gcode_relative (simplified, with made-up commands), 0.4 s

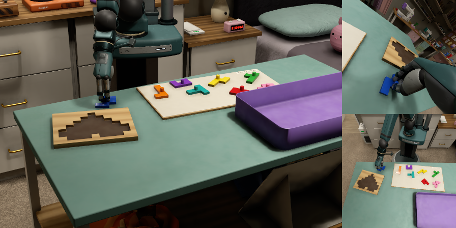R 563 -146 25, 0 0 -100, 95 -31 0, 4, tips 16 37 124, 24 56 125, 6 56 125. Camera 2045 -248 712, -87 18 -45, 20 98 1

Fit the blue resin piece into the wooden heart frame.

G91 G1 X7.4 Y-5.0 Z35.0 A0.0 B0.0 C0.0 S0.0
M100 (index) -0.3 -2.6 -0.9
M100 (middle) 0.0 -1.1 -0.1
